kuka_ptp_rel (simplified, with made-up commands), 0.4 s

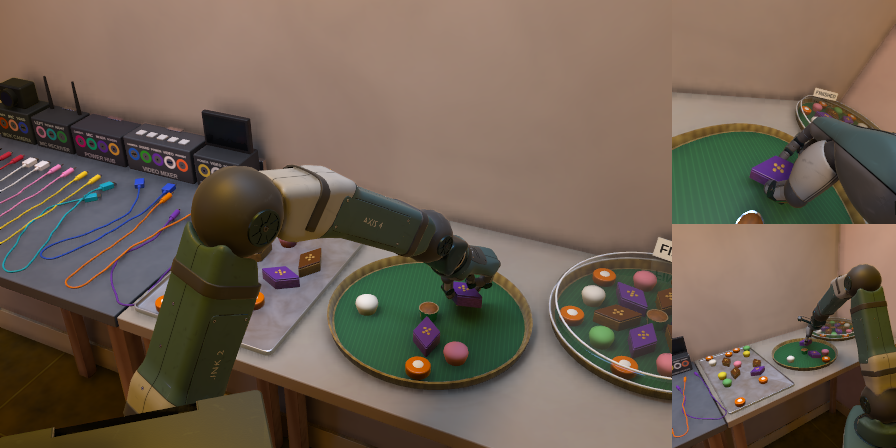R joints 60 19 107 12 32, 381 -502 52, 35 3 -94, 8 -100 0, 19, tips 15 22 124, 15 71 125, 7 43 69. Torso joints 477. Base. Camera -579 -85 849, 82 -17 -54, -22 -97 -3

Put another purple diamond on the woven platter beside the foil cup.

PTP_REL {A1 -0.59, A2 2.91, A3 -2.71, A4 2.68, A5 -12.38}
GRIP(15.7)
